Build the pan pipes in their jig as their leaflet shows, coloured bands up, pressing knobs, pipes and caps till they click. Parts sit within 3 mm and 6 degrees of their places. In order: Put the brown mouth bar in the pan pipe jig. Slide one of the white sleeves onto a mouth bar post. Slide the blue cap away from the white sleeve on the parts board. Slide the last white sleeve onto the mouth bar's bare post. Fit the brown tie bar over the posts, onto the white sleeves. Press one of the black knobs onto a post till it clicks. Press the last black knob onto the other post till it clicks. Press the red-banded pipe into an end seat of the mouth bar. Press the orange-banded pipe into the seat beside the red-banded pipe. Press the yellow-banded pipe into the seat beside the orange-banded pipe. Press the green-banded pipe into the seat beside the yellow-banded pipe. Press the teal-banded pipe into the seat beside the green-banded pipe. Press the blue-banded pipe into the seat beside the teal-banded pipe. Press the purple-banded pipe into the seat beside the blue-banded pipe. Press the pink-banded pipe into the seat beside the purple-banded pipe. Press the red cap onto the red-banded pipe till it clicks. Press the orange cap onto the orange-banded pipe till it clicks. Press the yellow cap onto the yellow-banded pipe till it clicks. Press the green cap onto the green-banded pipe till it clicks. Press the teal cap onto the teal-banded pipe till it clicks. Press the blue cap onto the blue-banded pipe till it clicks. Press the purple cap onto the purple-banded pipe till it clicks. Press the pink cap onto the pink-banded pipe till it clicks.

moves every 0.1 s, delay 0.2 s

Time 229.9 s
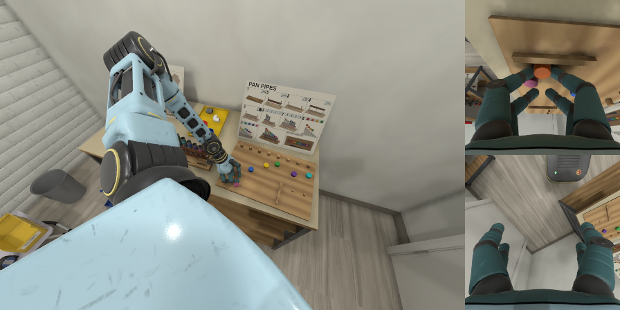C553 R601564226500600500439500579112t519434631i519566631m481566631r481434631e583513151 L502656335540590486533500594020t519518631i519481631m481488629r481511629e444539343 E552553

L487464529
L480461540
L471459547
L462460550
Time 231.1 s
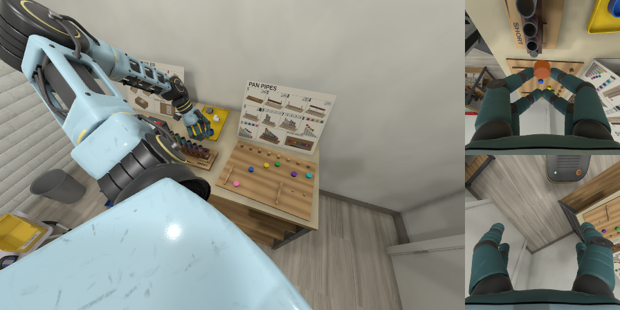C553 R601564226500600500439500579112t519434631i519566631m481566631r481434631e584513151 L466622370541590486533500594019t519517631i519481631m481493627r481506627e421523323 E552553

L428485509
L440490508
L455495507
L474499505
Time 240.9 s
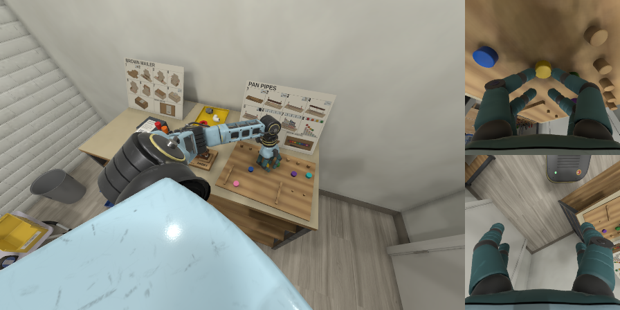C553 R601564226500600500439500579112t519434631i519566631m481566631r481434631e583513151 L543657351513597478586500551020t519519629i519483629m481485628r481514628e465593334 E552553

Lt500503501i500495502
Lt500495500i500505500m500503501r500497501
L500500498
Lt500494499i500507499
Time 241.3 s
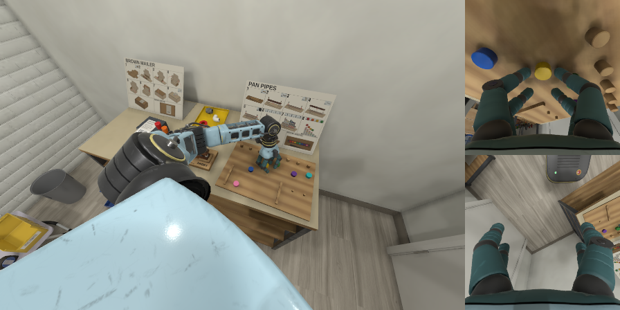C553 R601564226500600500439500579112t519434631i519566631m481566631r481434631e583513151 L543657350513597478586500551035t519525632i519474632m481477631r481523631e465594334 E552553

L501501499t500494500i500506500m500505500r500495500
Lt500498499i500503499m500503499r500497499
Lt500495498i500508497m500508497r500492497
Lt500492497i500514495m500512496r500488496
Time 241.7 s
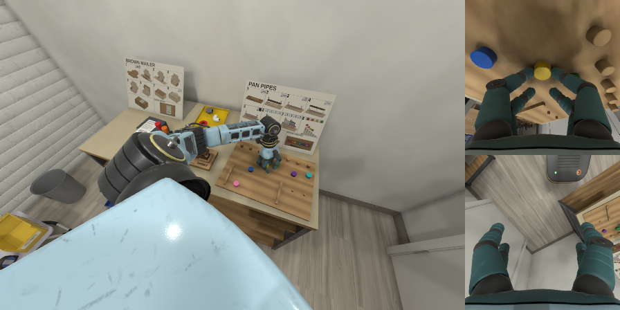C553 R601563226500600500439500579112t519434631i519566631m481566631r481434631e583513151 L543658350513597478586500551022t519518631i519480632m481481631r481518631e465594334 E552553

L499498499t500491497i500516494m500512495r500488495
L499495499t500490497m500509496r500491496
L497486500t500492498i500514496m500503499r500497499
L492477501t500495499i500509498m500497502r500503502
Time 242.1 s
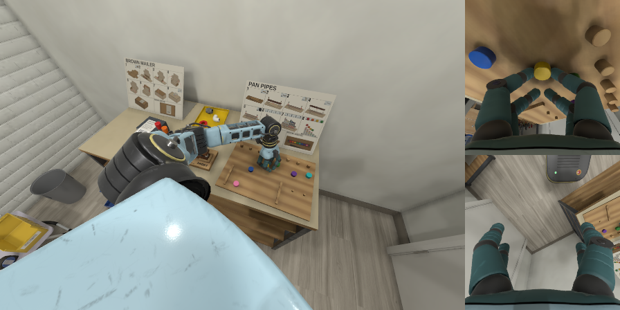C553 R601564226500600500439500579112t519434631i519566631m481566631r481434631e583513151 L543657350513597478586500551020t519518630i519482631m481492627r481507627e465594334 E552553

L476469505500498500500t500496499i500507498m500495502r500505502
L458465509500495500500t500495499i500508498m500497502r500503502
L441465513499491500500t500494498i500510497m500499500r500501500
L431467515499487500500t500493498i500512496m500503499r500497499
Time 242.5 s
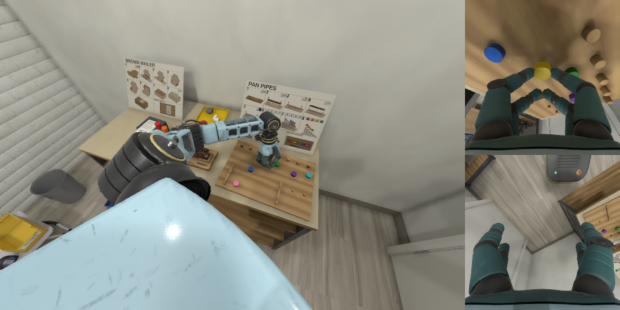C553 R601564226500600500439500579112t519434631i519566631m481566631r481434631e583513151 L540651351514597478586499552020t519518631i519482631m481491628r481509628e461591335 E552553

L427470516499485501500t500492497i500513495m500504498r500496498
L427472515499484501500t500490497i500515495m500506498r500494498
L435476512499485501500i500516494m500505498r500495498
L442478511499486501500e489383498
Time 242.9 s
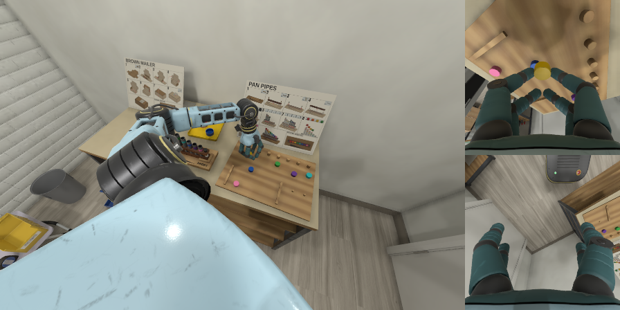C553 R601563226500600500439500579112t519434631i519566631m481566631r481434631e583513151 L515638357518597481576499565020t519518631i519482631m481492628r481508628e433568337 E552553

L443479512499485501500
L435478516500483500500
L426478518500481500500
L421479519500481500500
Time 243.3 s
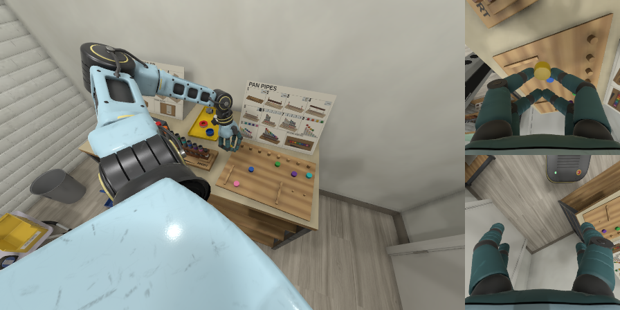C553 R601564226500600500439500579112t519434631i519566631m481566631r481434631e583513151 L497632361520597483565500576020t519517631i519482631m481493627r481506627e430538336 E552553

L421480518500482500500
L421481517500484501500
L423482517500487501500
L426484516499490501500
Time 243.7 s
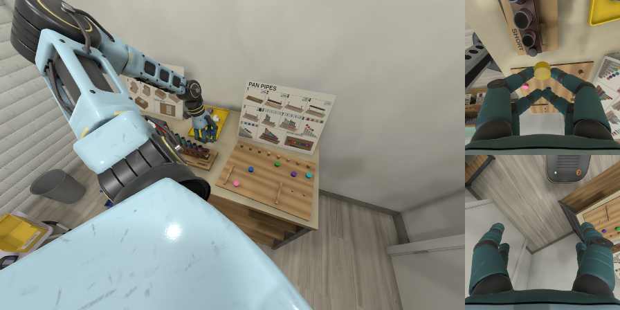C553 R601564226500600500439500579112t519434631i519566631m481566631r481434631e584513151 L468624368524596489544499590020t519517631i519482631m481493627r481506627e424520323 E552553

L432487514
L446492511500497501500
L463496507
L481499503
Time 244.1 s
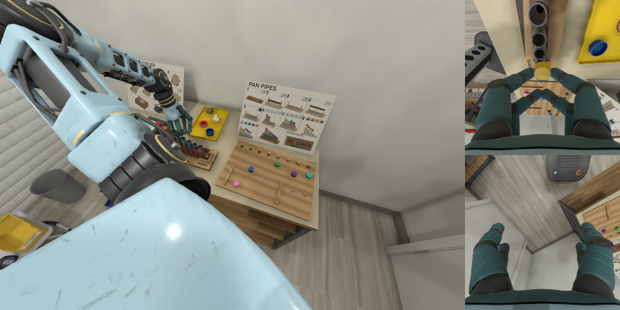C553 R601564226500600500439500579112t519434631i519566631m481566631r481434631e584513151 L442619374525596491534500594020t519517631i519482631m481493627r481506627e419520318 E552553

Lt500491497i500515494m500502499r500498499
Lt500494498i500510497m500498501r500502501
Lt500496499i500507498m500495502r500505502
hold
